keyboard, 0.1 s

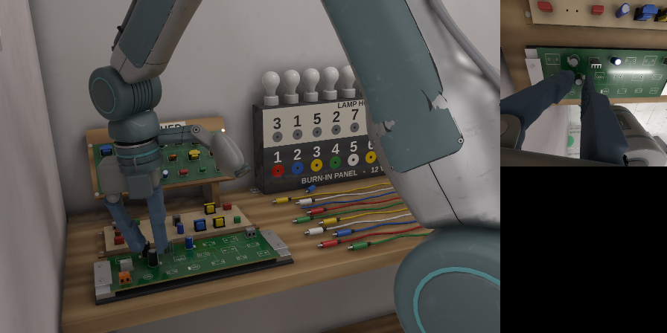R -161 343 656, 7 100 5, 100 -7 7, 18. Base. Camera 398, -1 32 95, 100 3 0

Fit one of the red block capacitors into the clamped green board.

> a9 r1 w10 q2 z5
